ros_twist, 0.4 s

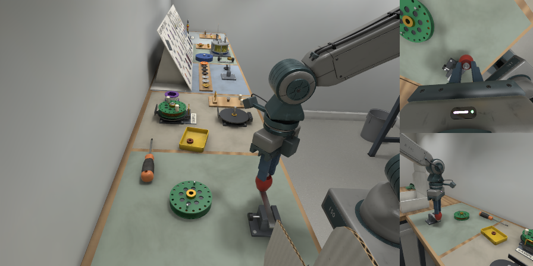R 432 0 958, 0 0 -100, -75 -66 -1, 22. Camera 615 439 1348, -4 -83 -55, -100 1 6

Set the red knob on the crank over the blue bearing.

twist: {linear: {x: 0.001, y: 0.002, z: 0.033}, angular: {x: 0.00, y: 0.00, z: 0.00}}
gripper: {position: 0.022}
